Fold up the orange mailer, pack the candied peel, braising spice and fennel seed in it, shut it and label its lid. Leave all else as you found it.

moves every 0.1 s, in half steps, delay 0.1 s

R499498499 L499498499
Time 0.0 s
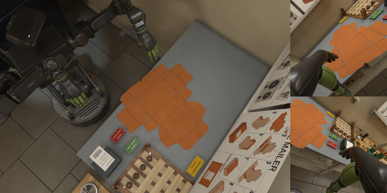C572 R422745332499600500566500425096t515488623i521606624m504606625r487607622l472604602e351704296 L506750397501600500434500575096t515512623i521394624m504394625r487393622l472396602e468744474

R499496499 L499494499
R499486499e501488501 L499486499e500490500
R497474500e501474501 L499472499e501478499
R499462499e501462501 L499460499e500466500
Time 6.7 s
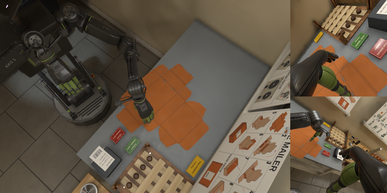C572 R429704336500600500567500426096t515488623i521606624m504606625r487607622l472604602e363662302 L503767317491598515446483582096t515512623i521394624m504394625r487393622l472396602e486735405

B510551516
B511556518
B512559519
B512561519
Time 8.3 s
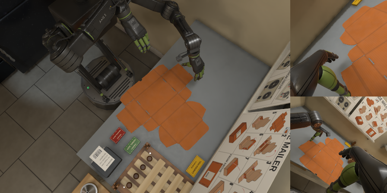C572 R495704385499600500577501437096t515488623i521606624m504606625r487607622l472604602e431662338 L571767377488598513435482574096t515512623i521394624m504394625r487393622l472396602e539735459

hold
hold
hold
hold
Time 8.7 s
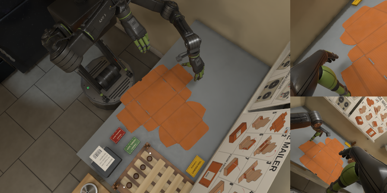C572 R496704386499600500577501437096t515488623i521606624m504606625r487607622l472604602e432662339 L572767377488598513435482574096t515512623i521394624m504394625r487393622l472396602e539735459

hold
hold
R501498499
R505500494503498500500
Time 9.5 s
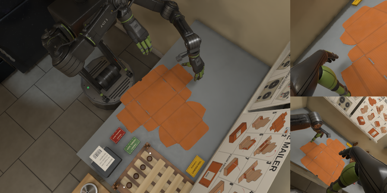C572 R499705383500600504579502439096t515488623i521606624m504606625r487607622l472604602e433667335 L572767377488598513435483574096t515512623i521394624m504394625r487393622l472396602e539735459

R530520449512494495500e503572457
R532528440512496495500e501578457
R532538429510498495500e498590458
R528548415510500495500e495602461
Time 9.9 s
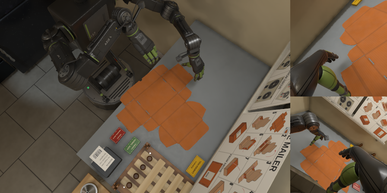C572 R507710371503599514582506442096t515488623i521606624m504606625r487607622l472604602e434686325 L572767377488598513435482574096t515512623i521394624m504394625r487393622l472396602e539735459

R523560405508504497500e487606464
R516570399507506498500e479602470
R506582395504508501500e472602475
R494592393502510504500e464600481
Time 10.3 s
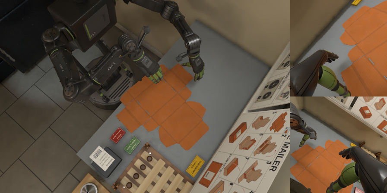C572 R512724350505598519580508441096t515488623i521606624m504606625r487607622l472604602e429709318 L572767377488598513435482574096t515512623i521394624m504394625r487393622l472396602e539735459

R483600393497512506500e458594487
R472602397496512507500e456588492
R464600406496512510500e456580498
R456598414495510512500e458572502
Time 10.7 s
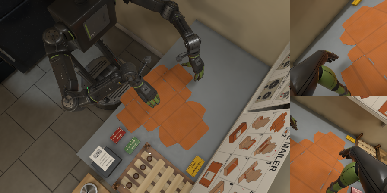C572 R508746327501598518574512434096t515488623i521606624m504606625r487607622l472604602e419728316 L571767377488598513435482574096t515512623i521394624m504394625r487393622l472396602e539735460

R452590425494510513500e459558504
R453578436494508513500e463546505
R456564450495506512500e471538506
R463550464495504509500e476528505
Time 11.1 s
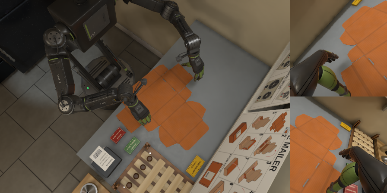C572 R499763313493599515569516430096t515488623i521606624m504606625r487607622l472604602e413737316 L571767377488598513435482574096t515512623i521394624m504394625r487393622l472396602e539735459

R473532476496504507500e483518504
R484518488e493510502
hold
R499498501
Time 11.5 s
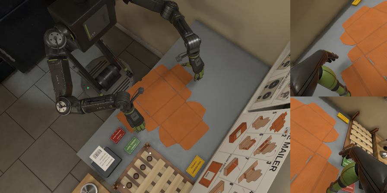C572 R493771307488598513566518427096t515488623i521606624m504606625r487607622l472604602e408741317 L571767377488598513435482574096t515512623i521394624m504394625r487393622l472396602e539736459

hold
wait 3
R499496504
hold
hold
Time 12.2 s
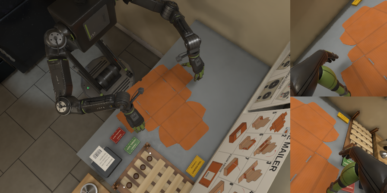C572 R493771307488598513566518427096t515488623i521606624m504606625r487607622l472604602e408741317 L571767377488598513435482574096t515512623i521394624m504394625r487393622l472396602e539736459

R499500501 L497502503
R497520500499500501500 L489528501500498500500
R496542499 L482556500
R494554500 L483570501501498499500
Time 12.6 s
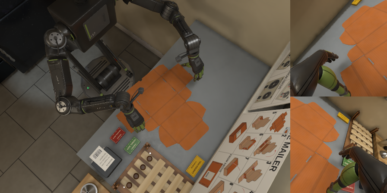C572 R493773307488598513566518427096t515488623i521606624m504606625r487607622l472604602e408742317 L571770377488598513434483573096t515512623i521394624m504394625r487393622l472396602e539737460

R496554502 L492566503
R496556502499500499500 L496564504
R499552501 L497560503
R499532501 L497538503
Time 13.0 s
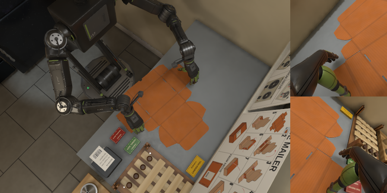C572 R492785307488598513566517427096t515488623i521606624m504606625r487607622l472604602e406747319 L569785377488598513433482572096t515512623i521394624m504394625r487393622l472396602e536744461

hold
hold
hold
hold
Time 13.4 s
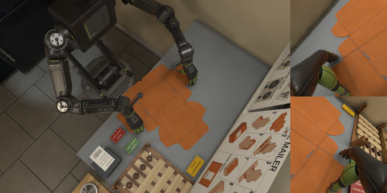C572 R492790307488599512566517427096t515488623i521606624m504606625r487607622l472604602e405748320 L569790377488598513433482572096t515512623i521394624m504394625r487393622l472396602e535746461

hold
R499498501
L501498501
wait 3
R495512506 L493512505
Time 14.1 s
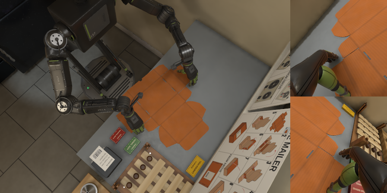C572 R492790307488599512566517427096t515488623i521606624m504606625r487607622l472604602e405748320 L569790377488598513433482572096t515512623i521394624m504394625r487393622l472396602e535746461

R492526509 L490526508
R493520507 L493522507
R497506503 L496514507
R500500500
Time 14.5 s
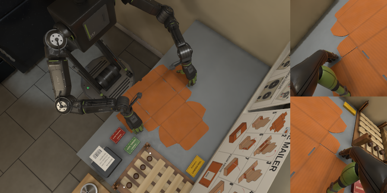C572 R491793308488599512566517427096t515488623i521606624m504606625r487607622l472604602e404750320 L568792377490599512433485573096t515512623i521394624m504393624r487393622l472396602e535748463

hold
R499500501 L496512507
R492498509 L489510515
R485498519 L481510524m500501502
R486498533501496501500 L475510545503496506500
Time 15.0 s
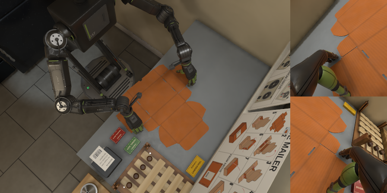C572 R491793308488599512567517427096t515488623i521606624m504607625r487607622l472604602e403750320 L568792378490599511433485573096t515512623i521394624m504391624r487393622l472396602e535748464

R491498546501494501500 L472510567503494506500m500507503e502504561
R495498550500492500500 L474510576506492505500m500510503
R498498550500492500500 L476510575506492505500m500511502
R500500545500492500500 L477512571505492507500m499512502
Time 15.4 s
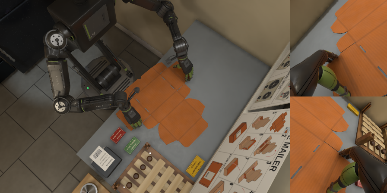C572 R489793317488599512569517430096t515488623i521606624m504607625r487607622l472604602e401751321 L563792388490599510431486571096t515512623i521394624m505387625r487393622l472396602e535749476

R501500544501492501500 L477512571505492507500m499512502
R501500544501492501500m500498501 L477512573506492505500
R501500547501492501500 L477512573506490505500m499510502
R501500547500492500500 L477512571506490505500m498510502
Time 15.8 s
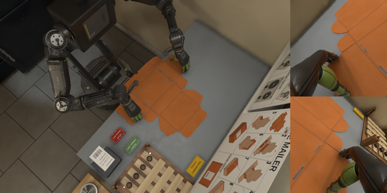C572 R489793326487599511573517434096t515488623i521606624m504607625r487607622l472604602e402753322 L559792402490599509427486567096t515512623i521395624m505392625r487393622l472396602e533748490

R501500544500494500500 L477512568506492505500
R500500535501494501500e509500502 L482510556506494505500
R500500524m501499500 L488510540505494507500m498509502
R502500510
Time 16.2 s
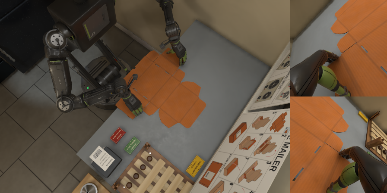C572 R489793335487599510576517438096t515488623i521606624m503607626r487607622l472604602e404754323 L555792414490599509424486563096t515512623i521395624m504395625r487393622l472396602e531745502

R504496501 L499508507m498506502
R510482492 L506494500506498505500m498505502
R515466489m501499500 L511478497
R510448492m500500499 L510454495m499501500
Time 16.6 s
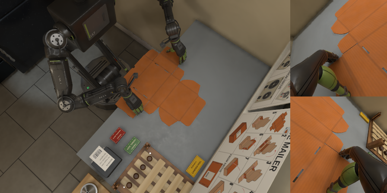C572 R490792335486598511577518438096t515488623i521606624m504606626r487607622l472604602e405754323 L555791415488599510423485562096t515512623i521394624m503399627r487393622l472396602e531745502

R501442499m500501500 L503440497m501496499
R497460500 L497458500m501494498
R497484500 L497484500m501494499
hold
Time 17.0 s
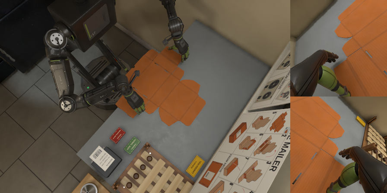C572 R492782334486598511577517438096t515488623i521606624m505607625r487607622l472604602e408750322 L557782415487599511423483562096t515512623i521394624m503397626r487393622l472396602e533742501

R499498499
hold
hold
hold
R497498497 L496498499
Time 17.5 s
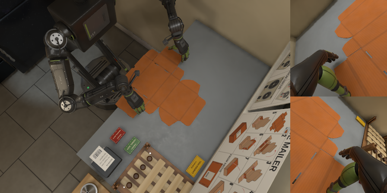C572 R492782334486598511577518438096t515488623i521606624m505607625r487607622l472604602e408750321 L557782415486598511423483562096t515512623i521394624m504394626r487393622l472396602e533742500

hold
L497498500
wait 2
Lt505497501i500497499
Lt534476502i501487494m500492498r500497499
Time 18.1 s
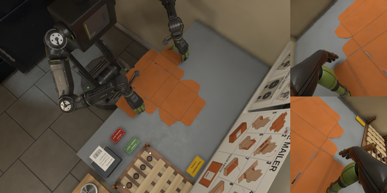C572 R491782334486598511577518438096t515488623i521606624m505607625r487607622l472604602e408750321 L556782415486598511423483562096t515512623i521394624m504394626r487393622l472396602e533742500

Lt556446489i503478488m501481495r499488496l498496497
Lt552420469i505469477m501468488r497476488l494493495
Lt515413454i504475480m501464480r496473484l491487489
Lt486436462m500479487r497481487l491485486
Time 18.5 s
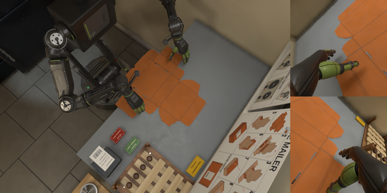C572 R491782334486598511577518438096t515488623i521606624m505607625r487607622l472604602e408750321 L556782415486598511423483561064t579446604i525368609m504366617r485375614l469393600e533742500

Li501494494m500490491r498490492l494489489
Lt486489494i501497496m500494494r499492492
Lt492496499i501497496m500495495l498496495
Rt505503501i500502499 Ll498495494
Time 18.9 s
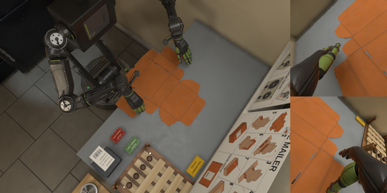C572 R491782334486598511577518438096t515488623i521606624m505607625r487607622l472604602e408750321 L556782415486598511423483561031t559398575i527358599m504348603r483357600l462382591e533742500

Rt534524502i501513494m499508499r500503499 Lt498499500i500500499
Rt557554489i503523488m500519495r499512496l498504497
Rt552579469i505533476m500533487r497524488l494507495 Lt500499499
Rt514587454m500536480r496527484l491513489
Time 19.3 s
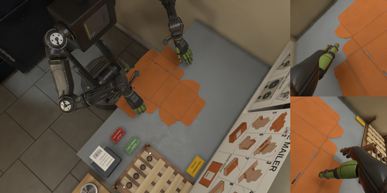C572 R491782334486598511577518438083t563523620i523622616m504621623r487615619l471605602e408750321 L556782415486598511423483562030t556397575i527357597m504347602r483355598l460379588e533742500

Rt485564463i503515486m500520487r497519487l491515486
Rm500510491r498510492l494511489
Rm500505494r499508491 Lt501500500
Rt492504498i500503496l498504495
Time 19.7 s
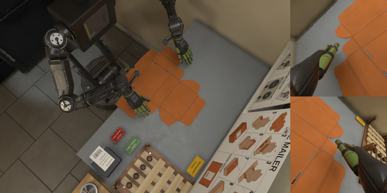C572 R491782334486598511577518438030t561600577i526640601m504650605r483639603l462618591e408750321 L556782415486598511423483562030t556396575i527357597m504347602r483355598l460379588e533742500

R498502493498492496500i500503496l498505494 L481502494495502493500t499500500
R500510476497480489500t497501500 L455510481486504482500t497499500
R501514463496472483500t500501499r500501500 L435518474479504476500
R501516460496470483500 L426520471476504473500t499499500
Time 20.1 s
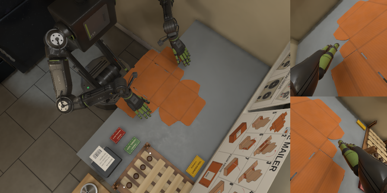C572 R492784330490599508583513446029t555603575i526640601m504653602r483645597l460621588e405750321 L551784412495600504423493564029t555396575i527357597m504347602r483355598l460379588e532744501

R501516460495470482500 L428520470474504472500e478536507
R501516460496470480500 L429520468476506473500
R502516462498470482500 L429520468476506473500l500501500
R504516460498470482500 L429520471476506473500t501500500
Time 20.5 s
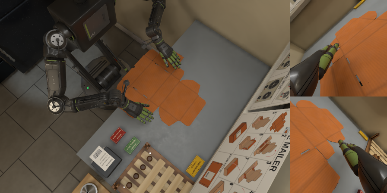C572 R493788322502600505594500466028t556604574i526640601m504653601r483645597l460621588e395750320 L537788405515598486427521565029t556396574i527357597m504347602r483355598l460379588e527751503

R504516460496470480500 L429522468474504472500
R501516460495470482500 L432526462474504472500l499496495
R502516462495470482500 L434532451474504472500e445568469
R504516460496470480500 L436536440474502472500e441566455
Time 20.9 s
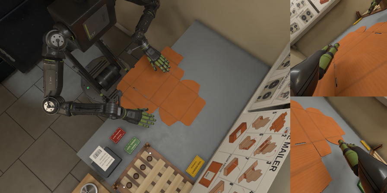C572 R495791313514599504598487488028t556604574i526640601m504653601r483645597l460621588e389748319 L523793396534588468435547560030t557396574i527357597m504347602r483355598l461381589e516766501

R502516459498470482500 L437540432476500473500t499500500e435564447
R502516459495470482500 L439542434476500473500e433558443
R505518462495470482500 L451542450481502480500e448542456
R507518463495470482500 L475542477490502491500l500498497e473520479
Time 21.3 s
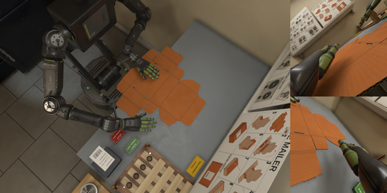C572 R496796304526596506596473510028t556604574i526640601m504653601r483645597l460621588e389749320 L511802381550573454447568550030t556396574i527357597m504347602r483355598l460379588e503779490

R515532471496470483500 L497540497
R530560484499472486500 L502540504
R534562498501480490500 L502534504
R519532503500490494500 L500518503t499500500
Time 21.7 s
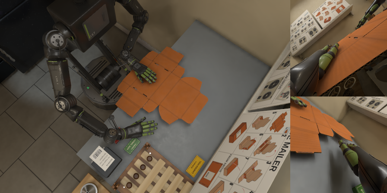C572 R501805299536593512588462529028t556604574i526640601m504653601r483645597l460621588e401756324 L510810380552571452448571548030t556396574i527357597m504347602r483355598l461379588e499782487

hold
Lt501500500l499499498
R500500500 Ll499499498
Ll499499498
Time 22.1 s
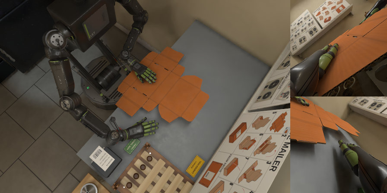C572 R502807299537592513587461532028t556604574i526640601m504653601r483645597l460621588e407757326 L509811379551571451448571548029t555396574i527357597m504347602r483355598l460378586e498782487

Lt500500501l499499498
Ll500499497
Ll500499497
R502498504 Ll500500497
Ll500499497
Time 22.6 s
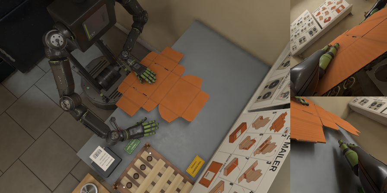C572 R502808299537592513587461531028t556604574i526640601m504653601r483645597l460621588e407757326 L509811379551571451448571548030t556396574i527357597m504346602r482355597l460377586e498782487

R503498503 Li500501501r500501500l501500498
R501498501 Ll501500500
Li500501502m500501501l500500501
R502498504
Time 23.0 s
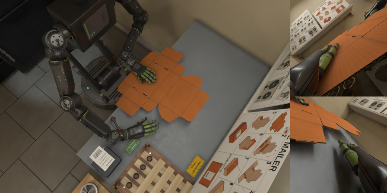C572 R502808299537592513587461531028t556604574i526640601m504653601r483645597l460621588e407757326 L509811379551571451448571548030t556396574i527357597m504346601r482355596l460377583e498782487

R522500514 Lr499500500l500501502
R544504529 Li500500501
R556502534 Lm500501501
R557498532500500500500e541494508 L503508506503500500500t499500501i500500499r500501502
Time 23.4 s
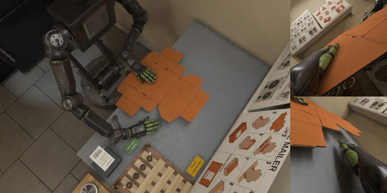C572 R507808302537592513587461531028t556604574i526640601m504653601r483645597l460621588e410758327 L509811379551571451448571548030t556396574i527356597m504346601r482355596l460377585e498782487

R555498531 L496504513510498509500i500502502
R551498530 L487500521522498520500i500501501
R532498521 L483496525525500526500t501501500i499500500
L480492525527500527500t501501500i500500499e513494501
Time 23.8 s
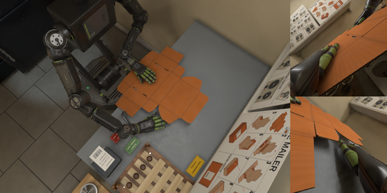C572 R519809308536592513587461531028t556604574i526640601m504653602r483645597l460621588e419757329 L507811381546578457443563553029t555396575i527357597m504347602r482355597l460377585e498782487

R500496503 L478492521527500527500t501500500
Rm500501500 L481496518528502528500i500501501m500501502r501501501
L482504516528502528500
R500494506 L485512514528500528500i500501502m500504505
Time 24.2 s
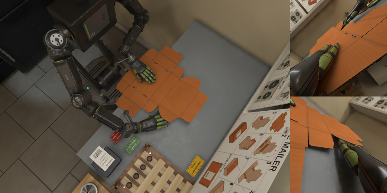C572 R520809309536592513587461531028t556604574i526640601m504653602r483645597l460621588e420757330 L503810386529592473433539563032t556397575i527355594m504344599r482353595l460377585e500781487

R507472525505490488500m501501499 L489518509521500522500i501502503m500504505
R515450543509482478500i501503497 Lm501506508r501506508
R516458536506486481500m501500500 Lr502508510
R508480518502494491500i503504495 Li502505507m501509512
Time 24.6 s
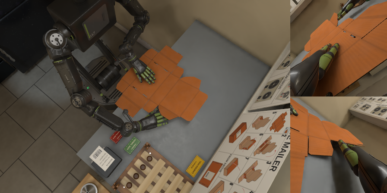C572 R522804314542589518581454535028t556604574i524639602m504654601r483645597l460621588e420758330 L501809387520596481429527565036t556396575i526351590m503340593r481350590l460376583e501781484

Ri503504495 L493522507i502506508m502509511r502510512
Ri504504494 Li502507509m502510512r503510512l500502503
R499492504499496501500i505505493 Li502508510m502511513r503511513
R480466501499482501500i505505492 L493526507i502509511m502511514r503509511l501503504
